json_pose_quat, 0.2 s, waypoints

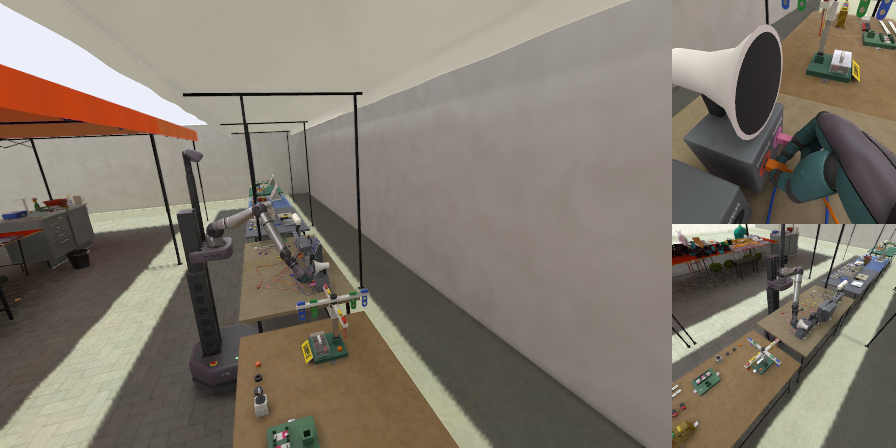R 620 -400 54, 56 1 -83, 1 -100 0, 0, tips 17 36 124, 16 57 126, 7 45 63, -10 43 56, -22 42 51. Base. Camera 327 -2023 882, 28 92 -27, 95 -30 -5
{"arm": {"position": [0.620, -0.400, 0.054], "rotation": [0.003, -0.957, -0.007, -0.290], "gripper": 0.000, "thumb": [0.017, 0.036, 0.124], "index": [0.016, 0.057, 0.126], "middle": [0.007, 0.045, 0.063], "ring": [-0.010, 0.043, 0.056], "little": [-0.022, 0.042, 0.051]}, "base": [0.000, 0.000, 0.000]}

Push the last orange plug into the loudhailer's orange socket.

{"arm": {"position": [0.628, -0.398, 0.054], "rotation": [0.003, -0.957, -0.008, -0.291], "gripper": 0.001, "thumb": [0.020, 0.065, 0.111], "index": [0.022, 0.026, 0.110], "little": [-0.021, 0.042, 0.051]}}
